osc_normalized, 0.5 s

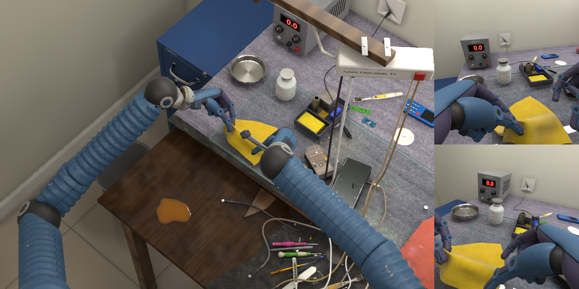R 805 290 134, 4 56 -83, 100 -8 0, 27, tips 16 11 144, 15 71 142, 6 35 79, -9 32 70. L 798 404 134, 9 -64 -77, -99 -13 0, 0, tips 18 -32 145, 15 -50 141, 7 -37 67, -9 -35 58. Camera -44 -324 1731, 40 37 -84, 65 -76 -2

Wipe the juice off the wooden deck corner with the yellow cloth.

[0.000, 0.000, 0.000, 0.000, 0.000, 0.000, 0.55, 0.000, 0.000, 0.000, 0.000, 0.000, 0.000, 0.000, 0.000, 0.000, 0.000, 0.000, 0.000, 0.000, 0.000, 0.000, 0.000, 0.000, 0.000, 1.00, 0.000, 0.000, 0.000, 0.000, 0.000, 0.000, 0.000, 0.000, 0.000, 0.000, 0.000, 0.000]
